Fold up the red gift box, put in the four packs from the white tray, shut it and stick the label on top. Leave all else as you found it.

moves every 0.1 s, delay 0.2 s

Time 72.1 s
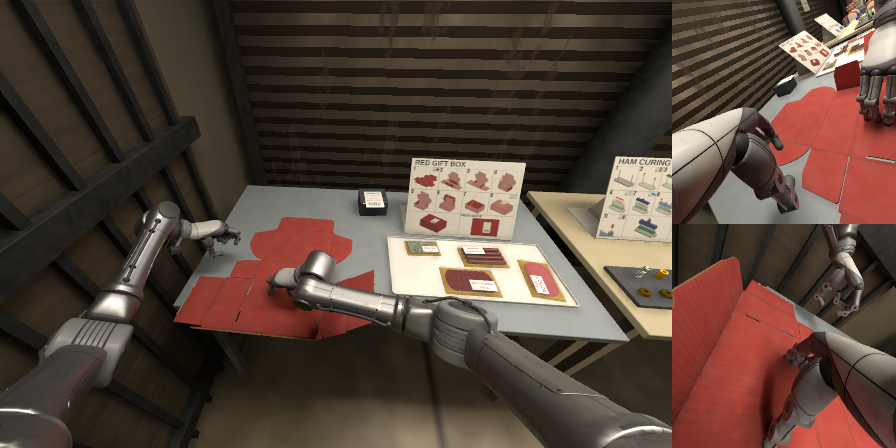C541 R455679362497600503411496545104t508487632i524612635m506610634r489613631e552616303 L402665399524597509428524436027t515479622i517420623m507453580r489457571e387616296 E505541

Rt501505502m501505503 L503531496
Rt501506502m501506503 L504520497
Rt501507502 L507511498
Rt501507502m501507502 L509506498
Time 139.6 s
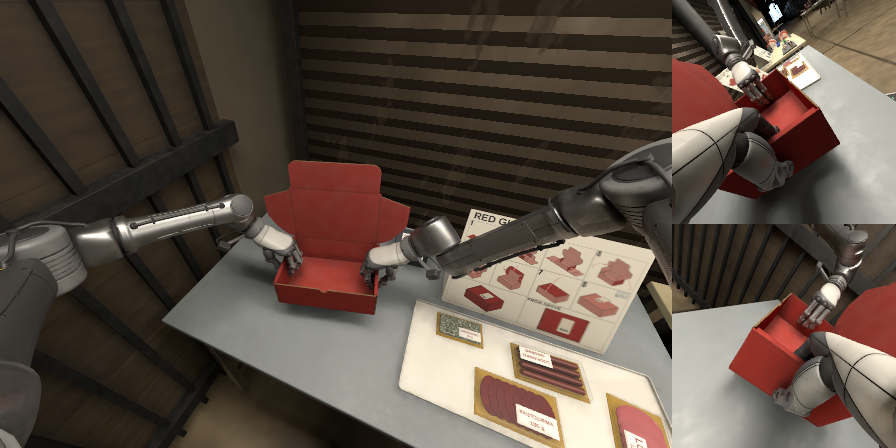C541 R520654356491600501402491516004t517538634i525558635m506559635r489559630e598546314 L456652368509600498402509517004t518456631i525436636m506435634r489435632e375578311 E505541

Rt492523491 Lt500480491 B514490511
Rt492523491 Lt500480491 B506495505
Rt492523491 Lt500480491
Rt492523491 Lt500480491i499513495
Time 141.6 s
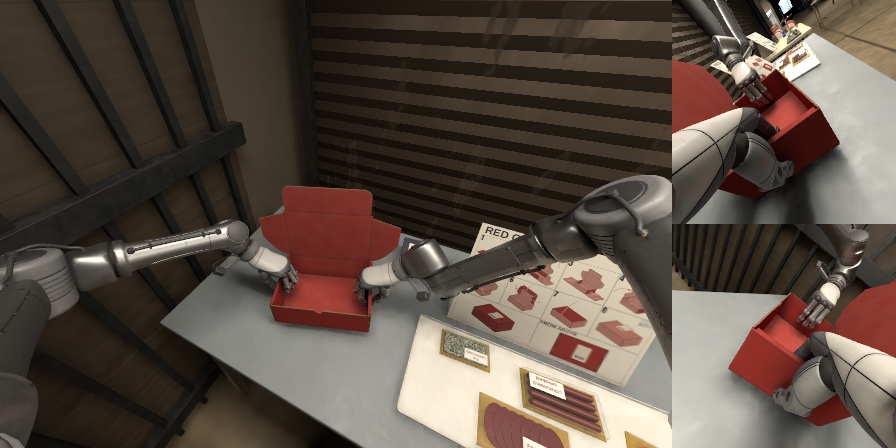C541 R517670351491600501401491514004t517538634i525558635m506559635r489559630e598562314 L452669361509600499401509514004t518456631i526436636m506435635r489435632e373586306 E505541

R500507499t500499500i500501500m500501500r500501500 L500506499t500501500i500499500m500499500r500499500
R500502498 L500503498
Ri500501500m500501500r500501500 Lt500501500i500499500m500499500r500499500
Rt500500499i500501500m500501500r500502500 Lt500501500m500498500r500498500
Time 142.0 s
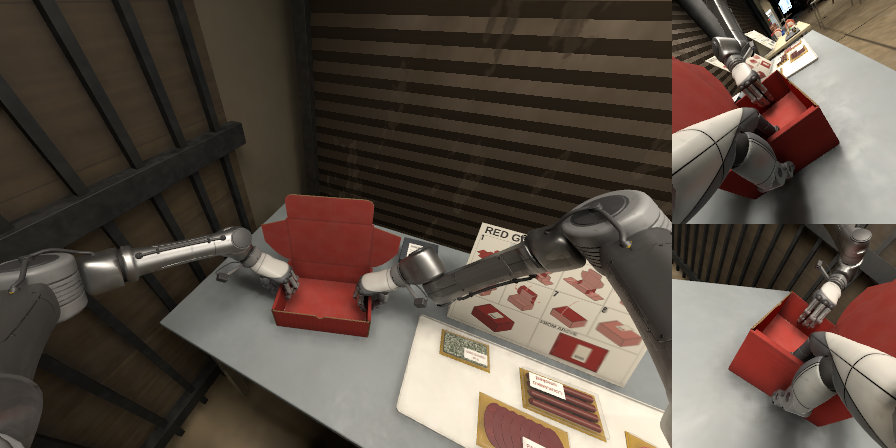C541 R517675351492600501401492514008t516536634i525560635m506560635r489560631e597566314 L452673361509600499401509514008t517458632i526434636m506434635r489434632e374588306 E505541

Rt500498500i500503500m500503500r500503500 L500499499t500503500i500497500m500497500r500497500
R501498499t499494500i500508500m500508500r500507500 L500498499t498509501i499491499m500493500r500492499
R501489499t499491500i500511500m500511500r500510500 L500489498t498514502i499489499m500490500r500490499
R500471499t498490500i500512500m500512500r500511501 L500471497500499500500t497516502i499489500m500489501r500489500
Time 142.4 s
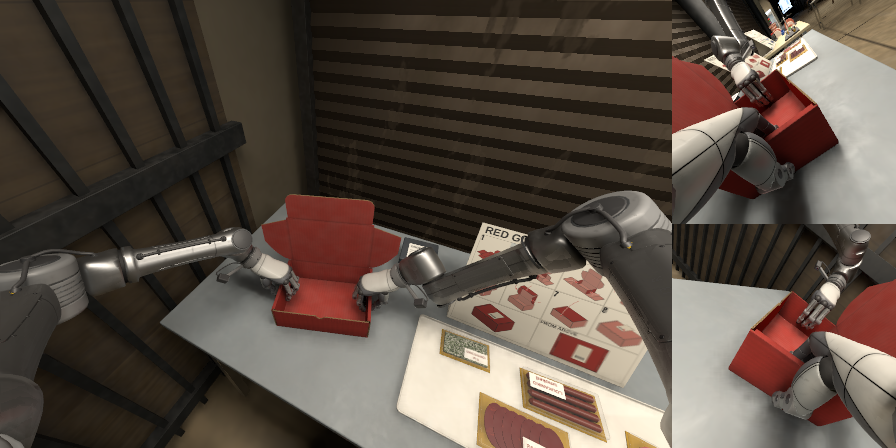C541 R517675351492600501401491514014t516533634i525564635m506564635r489564631e597566314 L452673361509600499401509514016t517462632i526430636m506430635r489430632e374588306 E505541

R500458498t498490500i500512500m500511500r500512501 L500457497t497515501i500491500m500489500r500490500
R500454497500499500500t498490500i500511500m500511500r500512500 L500453496i500494500m500493500
R501453498t500499500i500501500m500501500r500501500 L496456496500498500500m500497500e488474498
R501451499t500499500i499500500m500501500r500501500 L488462496500494499500e483473492
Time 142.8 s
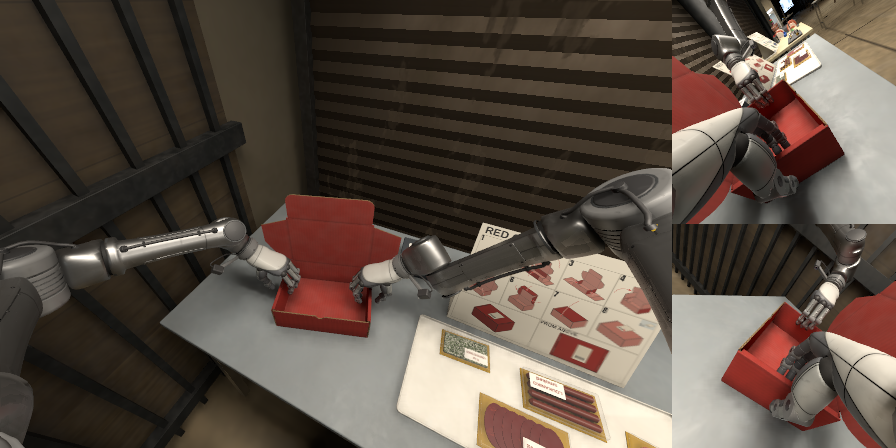C541 R517660351492600501401491514043t514520634i525579635m506579635r489580631e599552314 L452658360509600499401509514047t514480634i525417635m506416635r488417631e369580305 E505541

R500460498t500497500i500503500m500503500r500503500 L478469495500489498500m500501500e478477483
R499479498t499493500i500508500m500508500r500508500 L468475494499484497500
Rt499492500i500509500m500508500r500508500 L462478493499482497500
R501500499t499496500 L461480493500481497500
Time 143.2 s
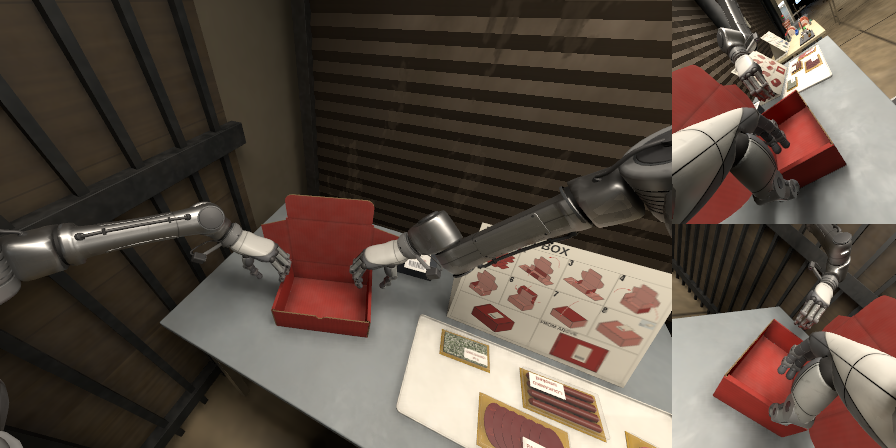C541 R516644351491600501401491513050t513517634i525583636m506583635r489584631e600538313 L443645359511599501401511498049t513482634i525416635m506416635r488416631e359569297 E505541

L469483495500485498500
R501499499r500501500 L485491496500492499500
hold
hold
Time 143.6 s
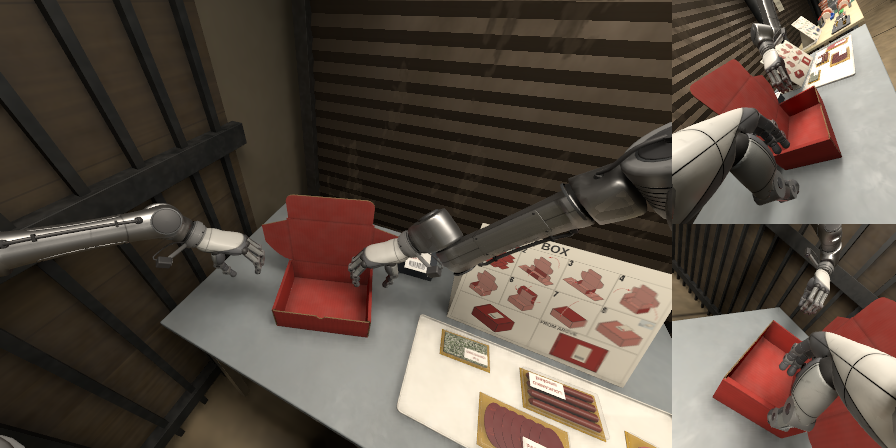C541 R517644351492600501401492513060t512513634i525589636m506588635r489589631e600538314 L431638357514599503404514478049t513482634i525416635m506416635r488416631e351561286 E505541

hold
hold
hold
R501498497
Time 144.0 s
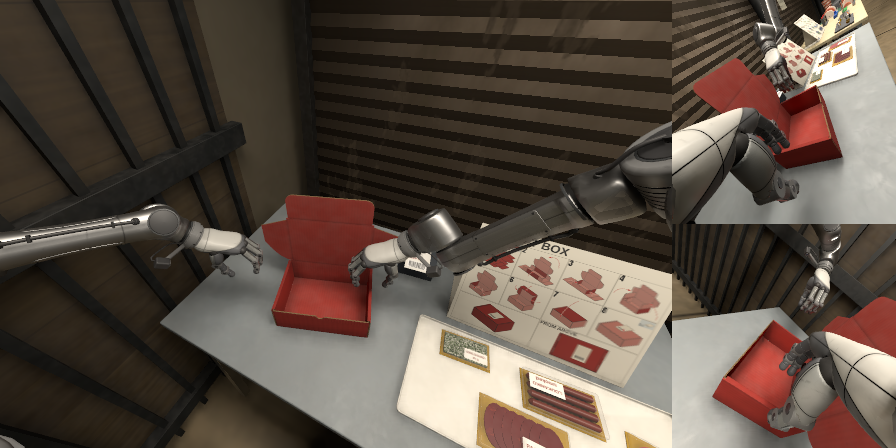C541 R517644351492600501401492513060t512513634i525589636m506588635r489589631e599538313 L431639357514599503404514477049t513482634i525416635m506416635r488416631e351561286 E505541

R502498497
R502498498
hold
hold
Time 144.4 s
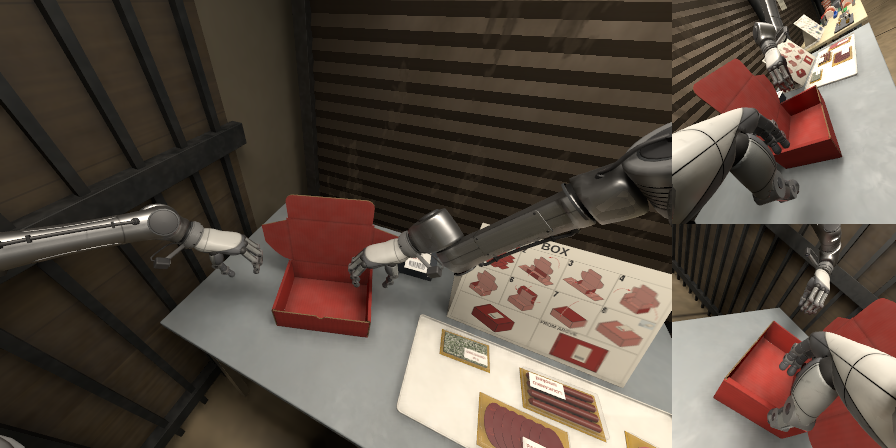C541 R517644351492600501401491513060t512513634i525589636m506588635r489589631e600537313 L431638357514599503404514478049t513482634i525416635m506416635r488416631e351561286 E505541

hold
R501496498 L501495499
R501490498e499492501 L501489499e502490503
R501482499e499484501 L501481499e502482504
R501475499e498477501 L501475499e502479503
R501473498e498474501 L501473498e501479502
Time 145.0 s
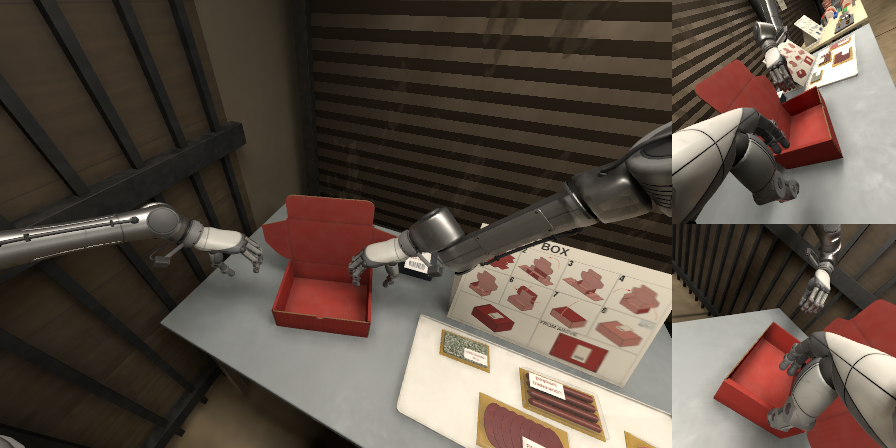C541 R517644350492600501401491513060t512513634i525589636m506588635r489589631e600536313 L431638357514599503404514478049t513482634i525416635m506416635r488416631e351559286 E505541

R501473499e498475501 L500473499e501478502
R501476499e498478501 L501476499e502479503
R501478499e498479501 L501477499e502481503
R501480499e498480501 L501478499e502482502
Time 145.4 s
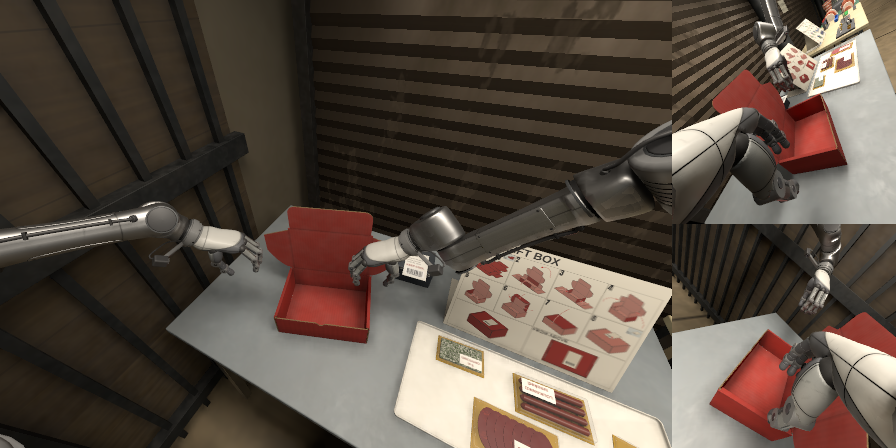C541 R517642351492600501401491513060t512513634i525589636m506588635r489589631e600535313 L430637357514599503404514478049t513482634i525416635m506416635r488416631e351558286 E505541

R501479499e498480502 L501479499e502482503
R501480498e498482502 L501480499e502481503
R501485498e498486502 L501484498e503484504
R501493499
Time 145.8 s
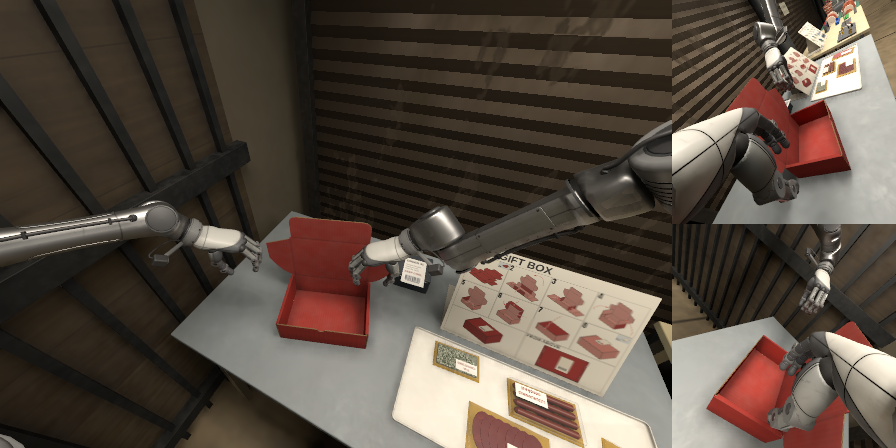C541 R517642351492600501401491513060t512513634i525589636m506588635r489589631e600535313 L431637357514599503404514478049t513482634i525416635m506416635r488416631e351558286 E505541

hold
hold
hold
R501498498
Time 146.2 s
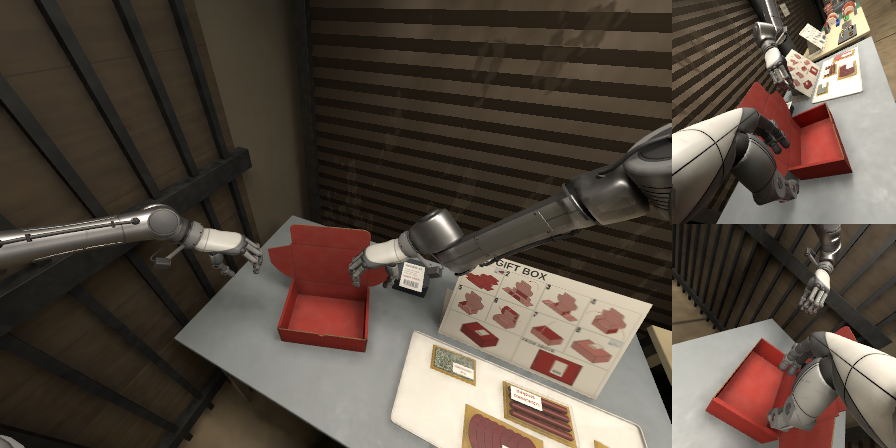C541 R517644351492600501401492513060t512513634i525589636m506588635r489589631e600537313 L431638357514599503404514478049t513482634i525416635m506416635r488416631e351560286 E505541

E499501
E487516
E466543
E444572
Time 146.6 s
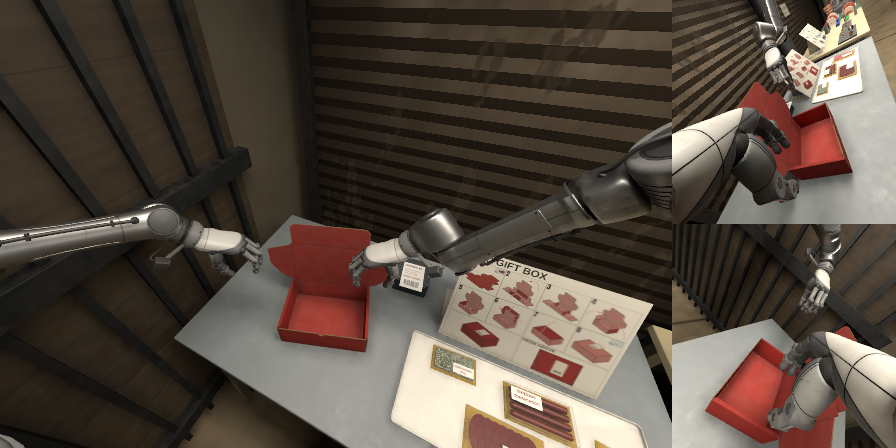C542 R517643351492600501401492513060t512513634i525589636m506588635r489589631e600537313 L430638357514599503404514477049t513482634i525416635m506416635r488416631e351560286 E505542

E433586
E439578
E460551
hold
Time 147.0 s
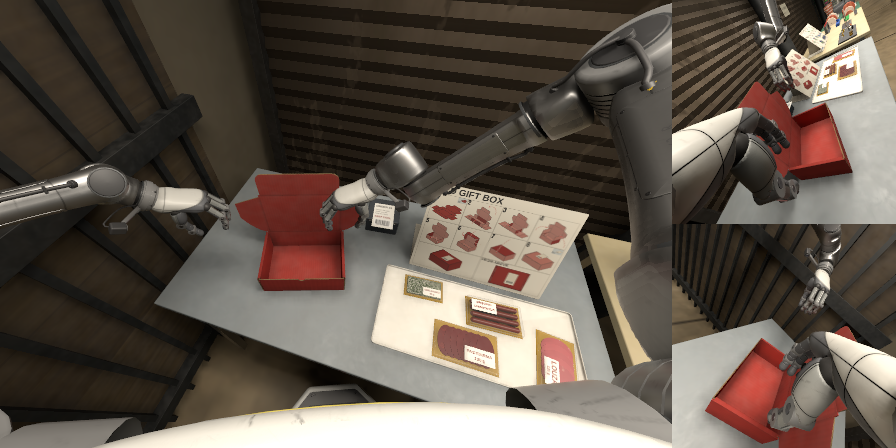C558 R489638356492600499401492491060t512513634i525589636m506588635r489589631e578531338 L403632343513599506411514456049t513482634i525416635m506416635r488416631e341554256 E492558

R501499499
hold
hold
hold
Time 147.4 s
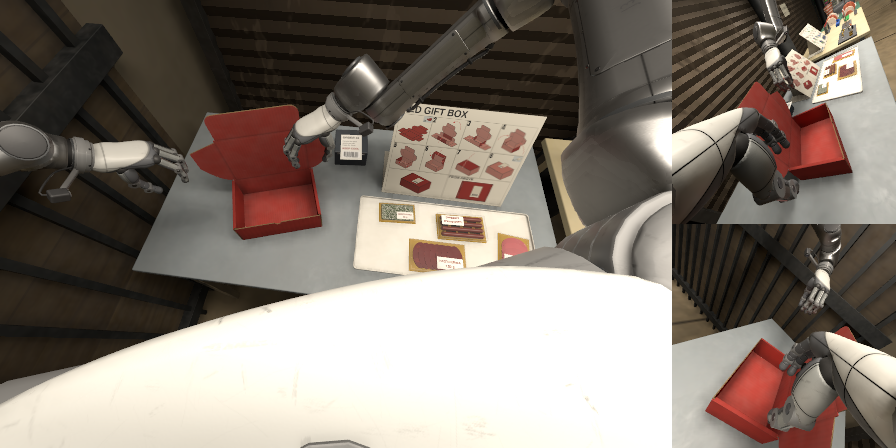C565 R476635358492600498402492480060t512513634i525589636m506588635r489589631e566529349 L392630336512599508416514447049t513482634i525416635m506416635r488416631e339552243 E486565

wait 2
Rt499493501i500510499m500505500r500501500
Rt496475498i501529492m500521496r500512498
Rt495462491i500544483m500539488r500528494
Rt495461483i500539480m500544480r500544483
Rt497473484i499521487m500528484r500539480
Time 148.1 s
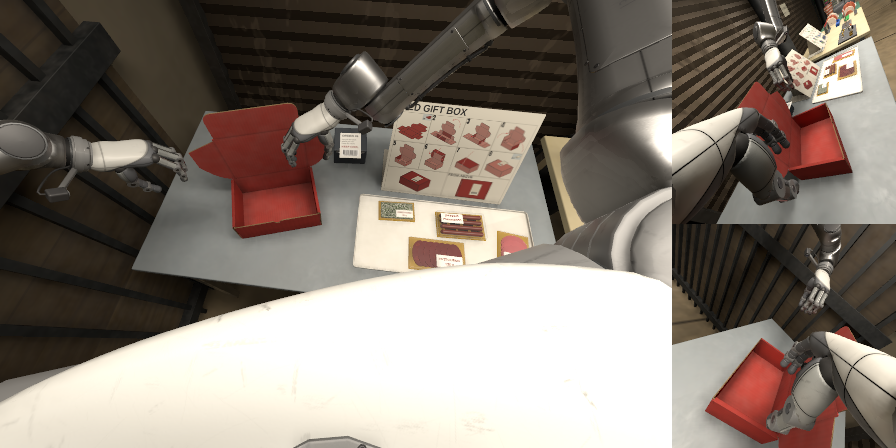C565 R475635358492600498402492480095t510496634i525610631m507603633r489597630e566529349 L392630335512599508416514447049t513482634i525416635m506416635r488416631e339552242 E486565

Ri500510492m500513491
Ri500504496m500506495r500510492
hold
Rt500496495
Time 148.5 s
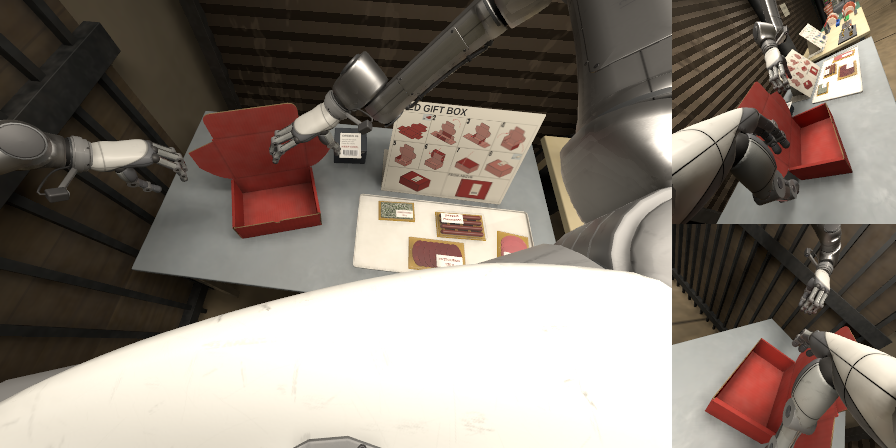C565 R475635358492600498402492480104t506467622i525641613m507640615r489641610e566529349 L392630335512599508416514447049t513482634i525416635m506416635r488416631e339552242 E486565

hold
R505501498500502500500t500506506i500497503m500497503r500497503
R518505496500509500500t501510509i500494506m500494506r500493506
R530510494500516500500i500491508m500491508r500491509
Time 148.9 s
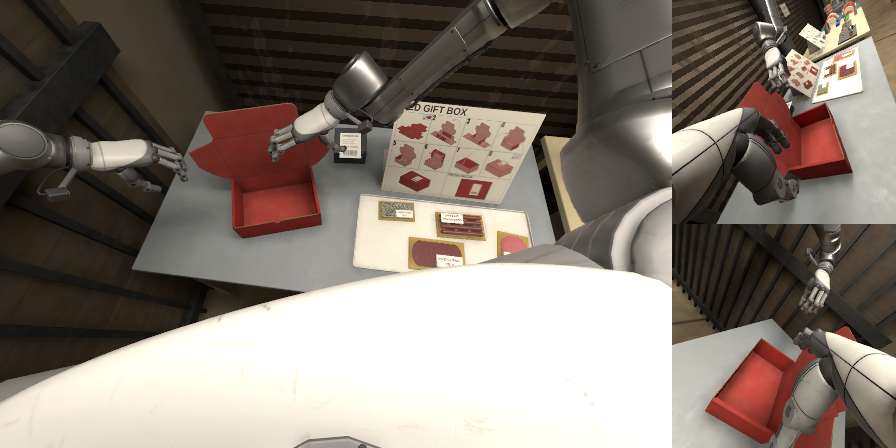C565 R476635358492600498402492481104t506461615i525642612m507643612r489643608e567529349 L392630335512599508416514447049t513482634i525416635m506416635r488416631e339552242 E486565

R537513493499519500500t501509505i500490509m500490509r500490509
R537513493499519501500t501510504i500489509m500489509r500489509
R535512493499518501500t501510504i500489508m500489508r500489508
R534512494500518500500i500489508m500489508r500489507
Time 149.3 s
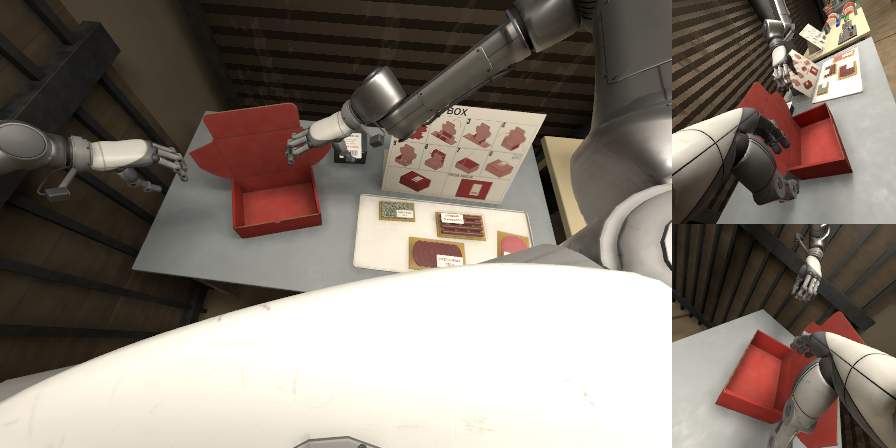C565 R487640356492600499400492503104t507473625i525632622m507632623r489632619e588540343 L392630335512599508416514447049t513482634i525416635m506416635r488416631e339552242 E486565

R534513494500518499500i500489507m500489507r500489507
R534513493499519500500t500502500i500489506m500489506r500489506
R534513493499519500500t500503501i500494503m500494503r500496503
R534513493500518500500t501506503i500496502m500496501r500496501
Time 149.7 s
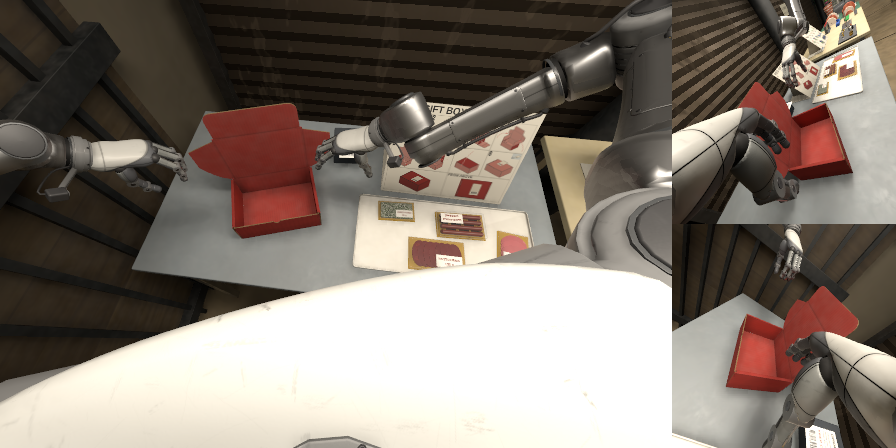C565 R502645353492600500405492530104t508482629i525617632m507617633r489618629e606553331 L392630336512599508416514447049t513482634i525416635m506416635r488416631e339552243 E486565

R534513493500518500500t500504502i500498501
R534513493499518500500t500504502i500498501
R533513494499518500500t500504502
R533512493500519500500t500504501i500498501m500498501e518510475
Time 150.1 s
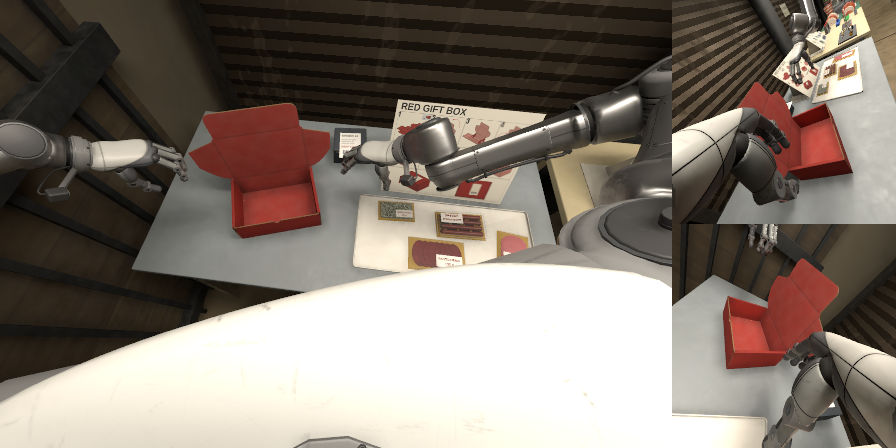C565 R516651351492600501417493555104t508488632i525612635m506612635r489612631e619562318 L392630336512599508416514447049t513482634i525416635m506416635r488416631e339552243 E486565

R533512493500519500500t500499500i500501500m500500501e516510475
R533512493499518500500t500501500i500501500e515508476
R534514493499518499500
R534513494499518499500m500500499
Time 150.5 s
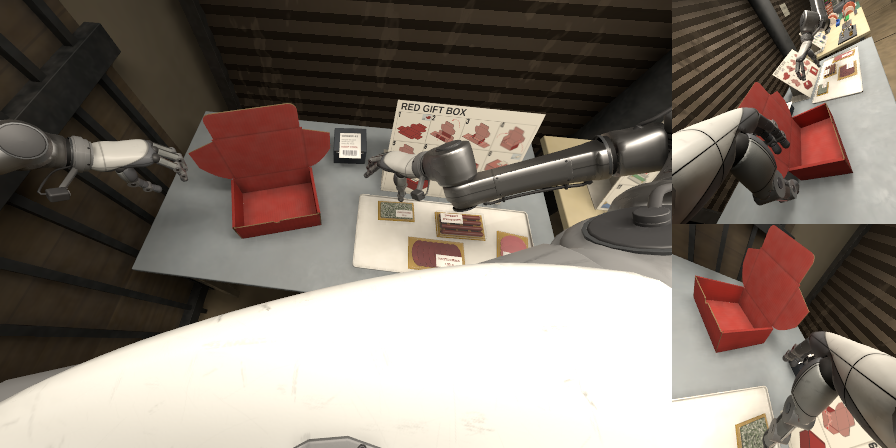C565 R530656349492600502435493576104t509490633i525611635m506611636r489612631e626566307 L392630336512599508416514447049t513482634i525416635m506416635r488416631e339552243 E486565

R533512493499519500500
R533512493500519500500
R534513493500518499500i500499500
R534513494499518499500e505503487
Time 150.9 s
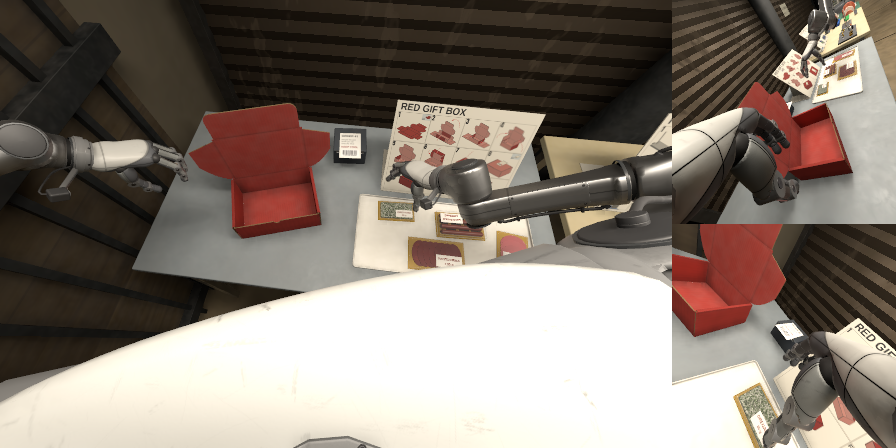C565 R544662347493600502459495591103t509492633i525612635m506611635r489612631e632569297 L392630336512599508416514447049t513482634i525416635m506416635r488416631e339552243 E486565

R534513494499519499500e505502488
R534513493499518499500e505501488
R534512493500516500500e505501487
R536513494500514500500e507498486 L500499499
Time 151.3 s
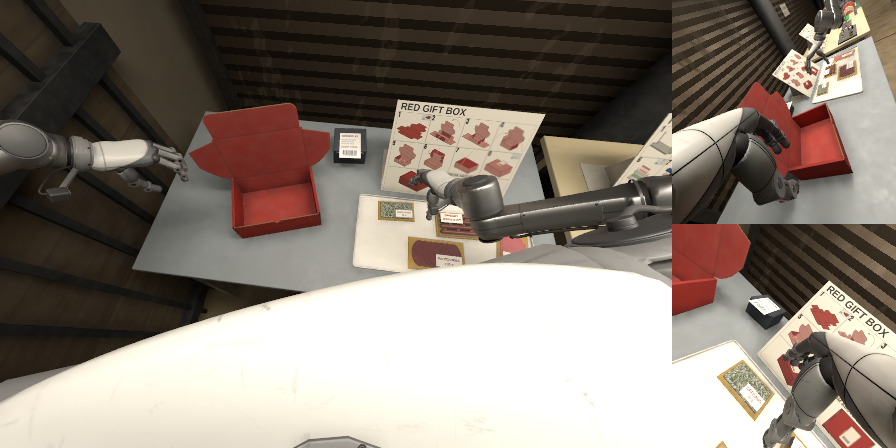C565 R559668345495600503485497599103t509492633i525611635m506611635r489612631e634569291 L392630336512599508416514447049t513482634i525416635m506416635r488416631e339552243 E486565

R539514493500511499500e506497487
R542514493500508499500e506493488
R543514493500505500500
R544515493500503500500
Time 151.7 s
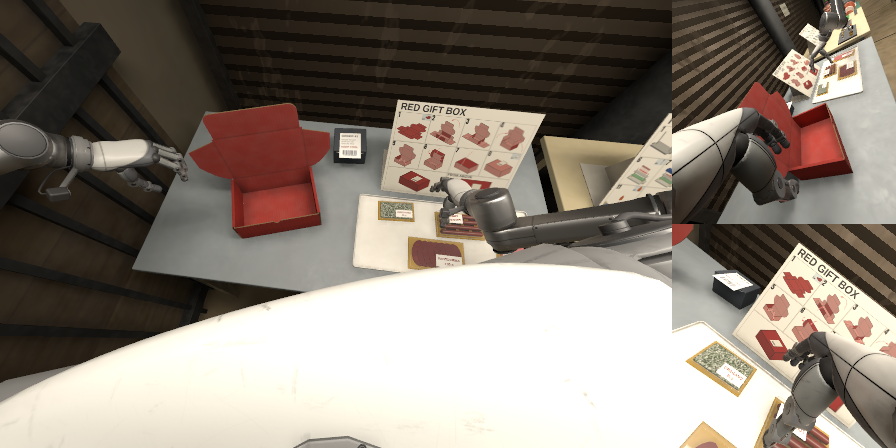C565 R575673342496600503504497600103t509492633i525611635m506611635r489612631e637567285 L391630336512599508416514447049t513482634i525416635m506416635r488416631e339552243 E486565

R545515493500502500500
R540513493
R523507495500501499500
R507501498
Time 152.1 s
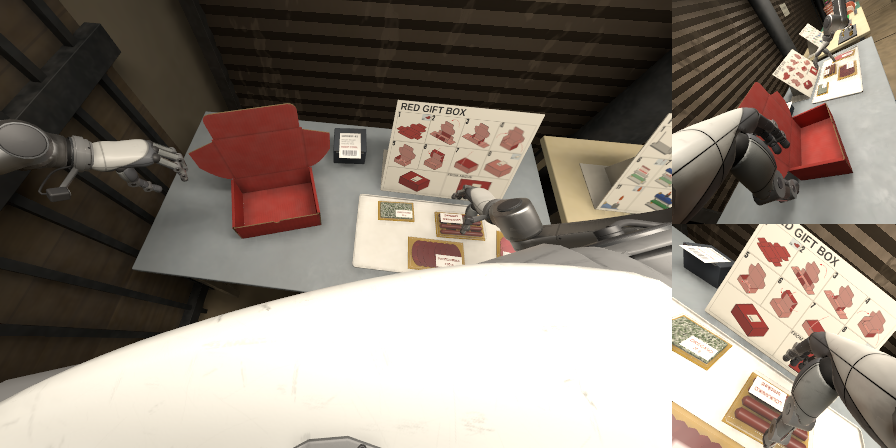C565 R594680340495600503508497600103t509492633i525611635m506611635r489612631e640565278 L391630336512599508416514447049t513482634i525416635m506416635r488416631e339552243 E486565

hold
R499499499500500500500
hold
hold
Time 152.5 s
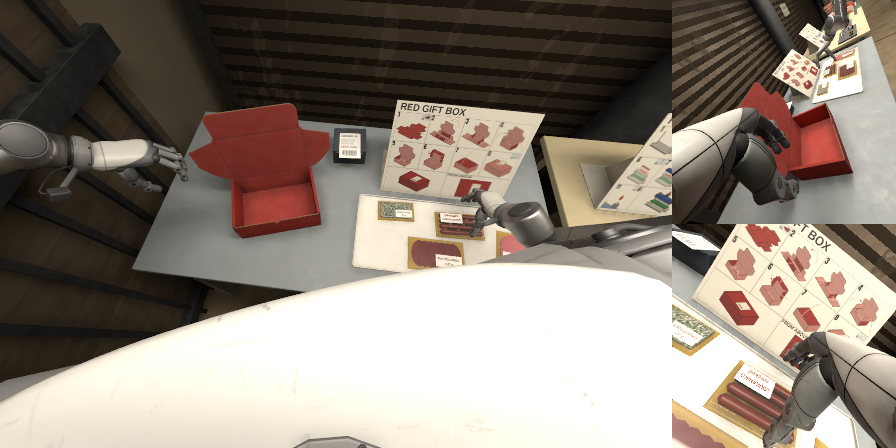C565 R597681339496600503509497600103t509492633i525611635m506611635r489612631e640565278 L391630336512599507416514447049t513482634i525416635m506416635r488416631e339552243 E486565

hold
hold
R500499500
R499499500
hold
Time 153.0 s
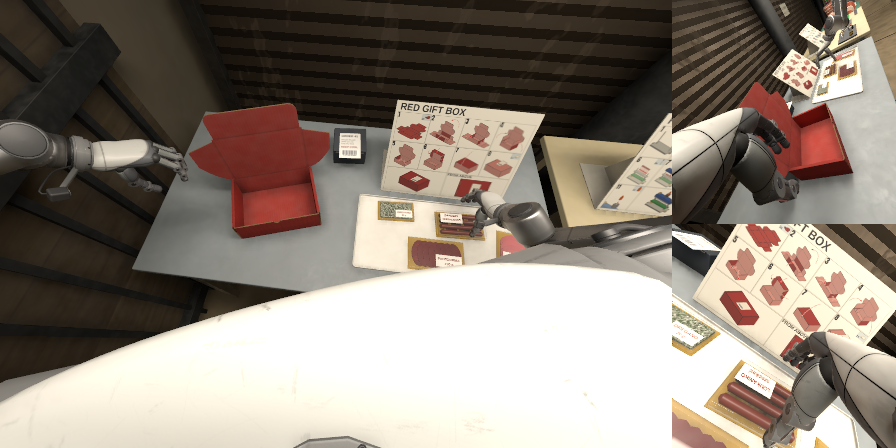C565 R597682339496600503509497600103t509492633i525611635m506611635r489612631e640565278 L391630336512599508416514447049t513482634i525416635m506416635r488416631e339552243 E486565

hold
R496511498
R492523497500499500500e494523503
R493527497
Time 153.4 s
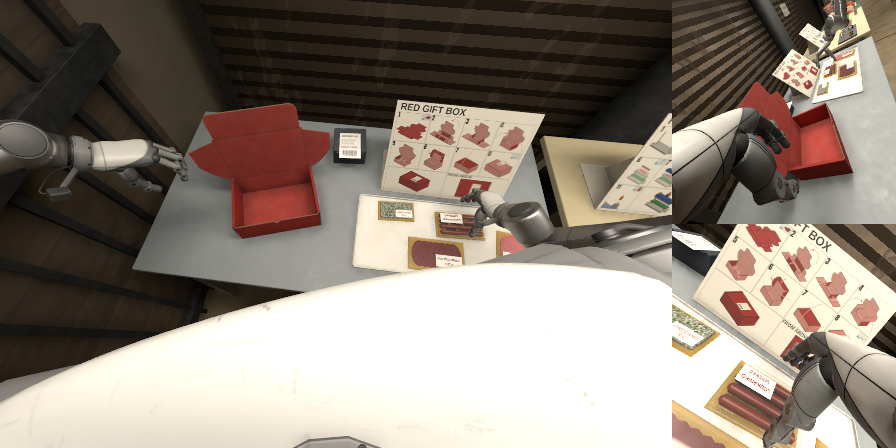C565 R597682339496600503509497600103t509492633i525611635m506611635r489612631e640566278 L391630336512599508416514447049t513482634i525416635m506416635r488416631e339552243 E486565

R498522500
R500513501
R500504504
R500500505
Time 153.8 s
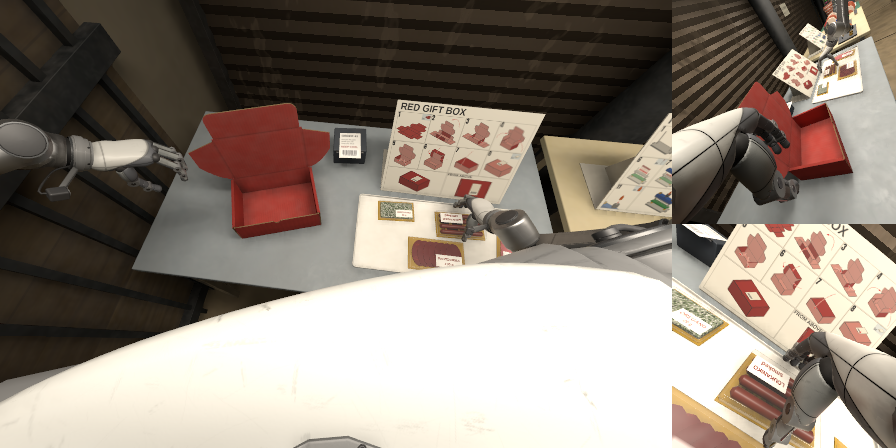C565 R595692339496600503508498600103t509491633i525611635m506611635r489612631e637575278 L391630336512599508416514447049t513482634i525416635m506416635r488416631e339552243 E486565

R500500505
R500502501
R500504497t500503501
hold
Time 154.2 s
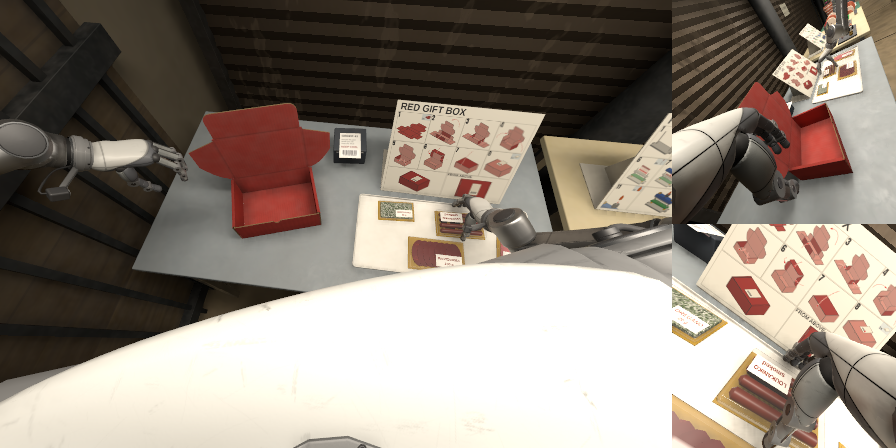C565 R595693341496600502508498600104t509490633i525611635m506611635r489612631e637576279 L391630336512599508416514447049t513482634i525416635m506416635r488416631e339552244 E486565

hold
R500499498
Rt500503500i500497500m500497500r500497500
Rt501506500i500494500m500494500r500494500
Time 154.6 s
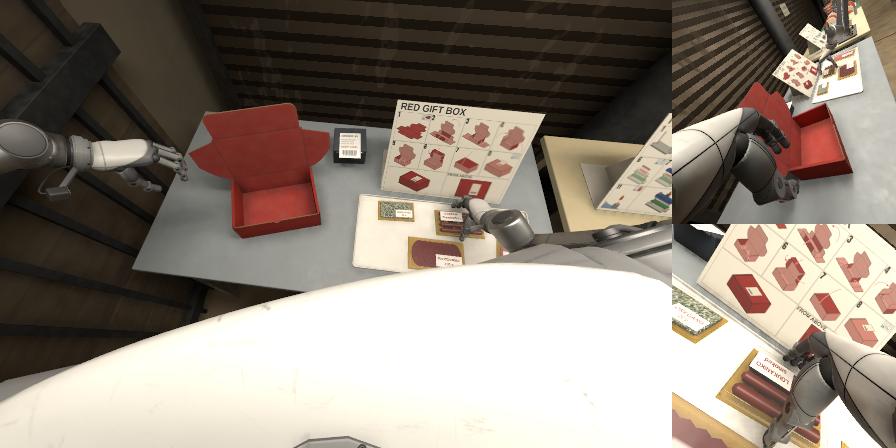C565 R595694340496600503508497600103t509492633i525611635m506611635r489612631e637577278 L391630336512599508416514447049t513482634i525416635m506416635r488416631e339552243 E486565

Ri500494500m500491500r500491500
Rt500499500i500495500m500494500
Rt500501500i500498500m500499500r500494500
Rt501512502i500496501m500499501r500499501
